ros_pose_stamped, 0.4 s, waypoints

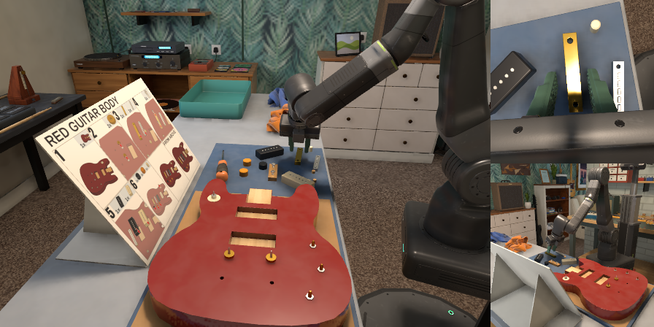R 501 -67 53, 7 -46 -89, -99 -16 0, 34. Camera 307 824 471, 34 -82 -47, -92 -39 0
pose: {position: {x: 0.5006, y: -0.0670, z: 0.0528}, orientation: {x: 0.740, y: -0.629, z: 0.182, w: 0.155}}
gripper: {position: 0.0338}

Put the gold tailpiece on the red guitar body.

pose: {position: {x: 0.5022, y: -0.0778, z: 0.0280}, orientation: {x: 0.739, y: -0.629, z: 0.181, w: 0.155}}
